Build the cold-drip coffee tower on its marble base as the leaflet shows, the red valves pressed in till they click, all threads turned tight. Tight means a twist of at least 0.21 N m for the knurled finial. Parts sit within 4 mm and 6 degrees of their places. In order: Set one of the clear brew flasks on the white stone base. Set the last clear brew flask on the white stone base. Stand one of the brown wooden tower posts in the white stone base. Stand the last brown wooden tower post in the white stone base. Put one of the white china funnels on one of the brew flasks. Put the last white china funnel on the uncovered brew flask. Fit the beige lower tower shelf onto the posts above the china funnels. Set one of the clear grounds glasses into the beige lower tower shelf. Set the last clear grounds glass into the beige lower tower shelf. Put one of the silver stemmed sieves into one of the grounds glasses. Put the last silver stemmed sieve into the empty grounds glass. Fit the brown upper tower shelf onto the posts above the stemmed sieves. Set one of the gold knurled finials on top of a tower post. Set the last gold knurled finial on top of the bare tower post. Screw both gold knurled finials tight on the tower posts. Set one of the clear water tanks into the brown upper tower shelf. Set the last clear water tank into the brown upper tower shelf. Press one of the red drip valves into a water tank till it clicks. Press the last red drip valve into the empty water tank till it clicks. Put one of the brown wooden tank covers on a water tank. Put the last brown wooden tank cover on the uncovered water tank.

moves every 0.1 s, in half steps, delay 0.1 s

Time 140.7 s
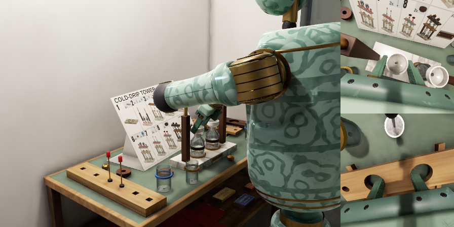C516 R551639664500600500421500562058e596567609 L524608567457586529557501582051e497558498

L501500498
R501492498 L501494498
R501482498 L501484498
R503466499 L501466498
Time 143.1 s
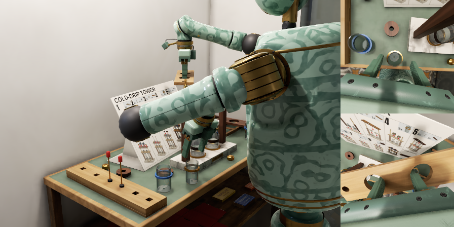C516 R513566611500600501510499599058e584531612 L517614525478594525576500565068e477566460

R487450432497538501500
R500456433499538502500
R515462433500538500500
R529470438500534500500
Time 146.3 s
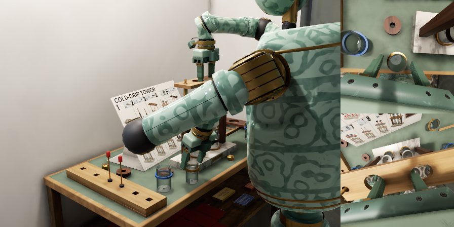C516 R533565576501600500565499576058e594516613 L516624524478594526577500564068e480573456

hold
hold
L500500500500500500460
L500500500500500500460
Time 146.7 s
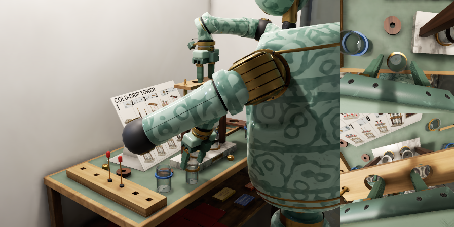C516 R533565576501600500565499576058e594517614 L516624525478594526577500564068e480573456

L500498500500500500460
L501498498502500501490
L503498499502500501490
L503500499500500500490
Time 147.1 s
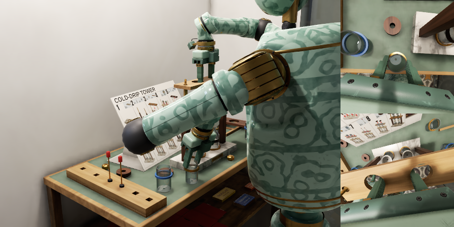C516 R533565576501600500565499576058e594517614 L516624525478594527577500564043e480573456

hold
R501498498 L500498500
hold
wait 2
R500506500e499510502
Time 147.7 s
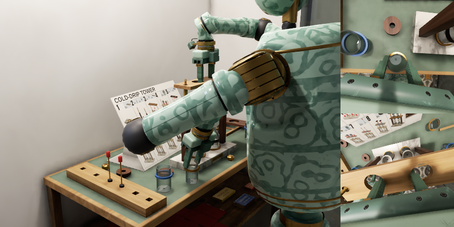C516 R533565576501600500565499576058e594517613 L516624525478594526577500564043e480573456

R500518500e499518504
R501536498e498528506
R501552498e500534507 L501500498
R502564501e500542507
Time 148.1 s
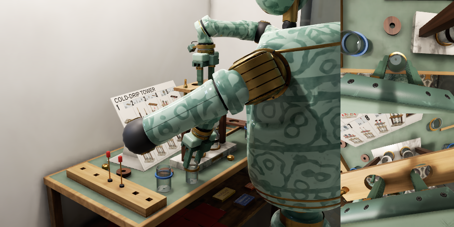C516 R533569576501600500565499576058e593520614 L516624525478594526577500564043e480573456

R503570499e498548506
R503568499
R500556500
R501538498
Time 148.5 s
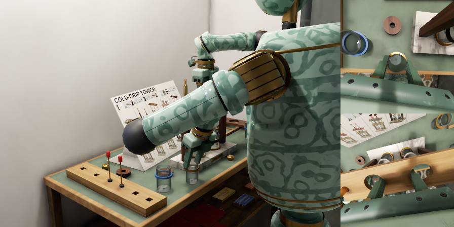C516 R533584576501600500565499576058e593530615 L516624525478594526577500564043e480574456

R501524498
R501512498
R501508498
hold
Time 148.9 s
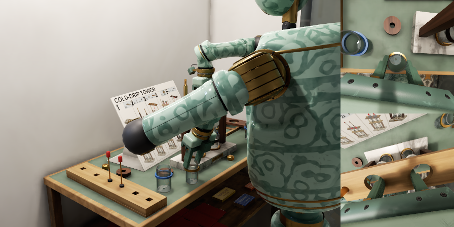C516 R533590576501600500565500576058e593534616 L516624525478594526577500564043e480574456

hold
hold
R500502500500500500523
hold
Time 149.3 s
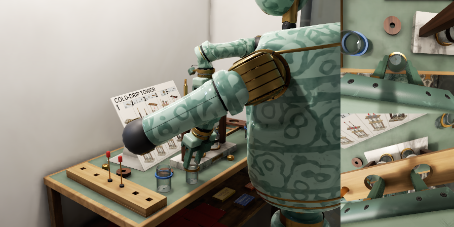C516 R533590576501600500565500576060e593534616 L516624525478594526577500564043e480574456

hold
hold
R501494498 L500494500
R503482499 L500484500
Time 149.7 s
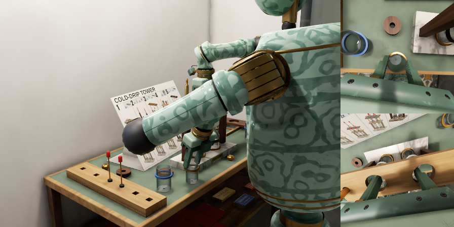C516 R533591576501600500565500576081e593534616 L516624525478594526577500564043e480574456

R502462501 L502468501
R501438503 L504452505
R501422513 L506432509
R505416529502498501500 L508414513
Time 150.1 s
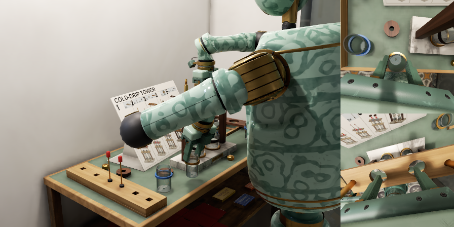C516 R533581576501600500565500576081e593529616 L516617525478594527577500564043e478570458

R508426553502494504488 L512402518
R515450576504492505500 L515398521498498499500
R519480596506490506500 L515398524498496499500
R521502604508488510500 L518400528497496498500e505408551
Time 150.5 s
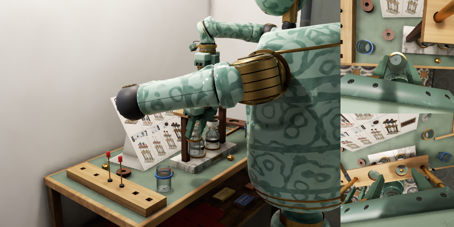C516 R535568592497600502560500580069e604523617 L519594530478594526576500565043e475549470

R522520605510484514500 L521402533498494496500
R526534603512482515500 L526406541498492496500
R529546595512480518500 L532418550496488495500
R529558588513478520500 L537432560494484494500e546434566
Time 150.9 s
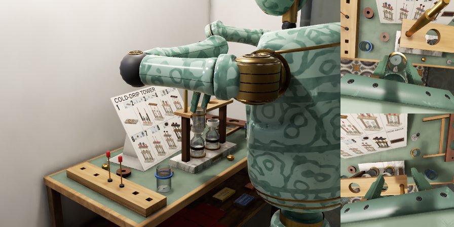C516 R539573611487599507551500586069e615530619 L523577537478595523573500568043e477534478

R529572576512478522500 L539442568494482494500
R525584564511480519500 L532446576498482496500
R519592551509486515500 L515456576500484500500
R515598539505490510500 L490468574504486505500e538486537
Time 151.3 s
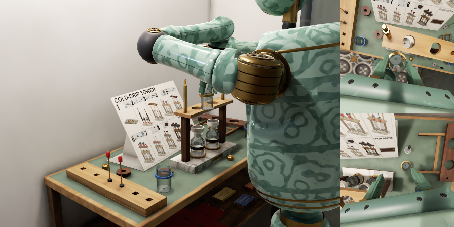C516 R545589626473596511538500593069e631539618 L531565551479597516563501577043e488521491

R512598529503494507500 L472488565509488508500e525510528
R510588521502496504500 L464510555509492508500
R507570514 L468522539507496507500
R505548508 L480522523
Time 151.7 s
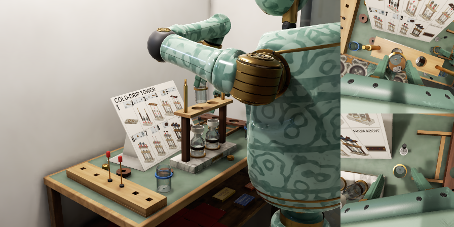C516 R547608633469594511534500594069e636544616 L525564565474595518557501582043e494521498

R502526501 L493516510502500504500
L498508503
hold
hold
